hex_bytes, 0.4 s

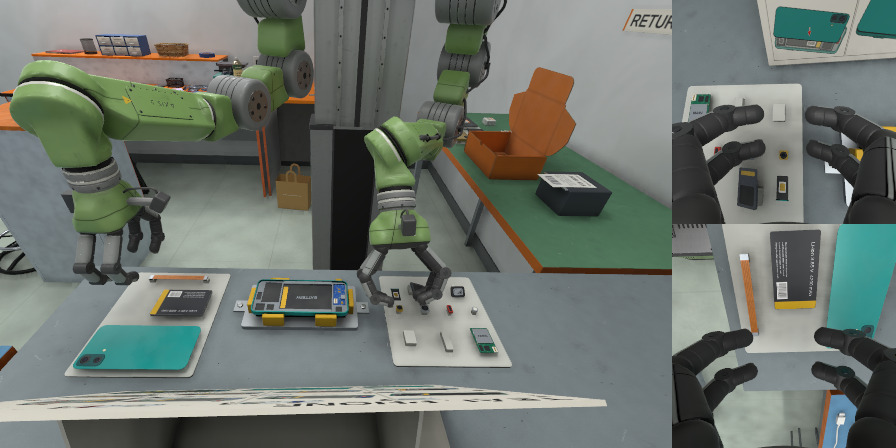R -319 357 388, 0 100 0, 0 0 -100, 52, tips 18 -34 133, 18 34 133, -18 34 133, -18 -34 133. L 118 383 337, 9 79 -61, -99 11 0, 34, tips 18 25 130, 18 -25 130, -18 -25 130, -18 30 131. Base. Camera 440, 2 57 82, 100 -3 0

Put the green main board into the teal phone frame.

8008008008008008009508008008008008008008008008008008008008E743C93474C815787C7B8007E67F480083E7E580083F7E58007E67ED800800800
